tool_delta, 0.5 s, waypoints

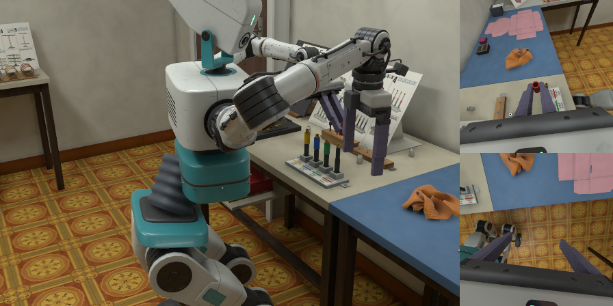R 288 475 1092, 0 100 0, 25 0 -97, 128. L 329 553 1512, 34 71 -62, -88 0 -48, 18. Base. Camera 718, -1 39 92, 100 2 0

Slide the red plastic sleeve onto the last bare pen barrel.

R500500500 L504529526500500500482 B500500500
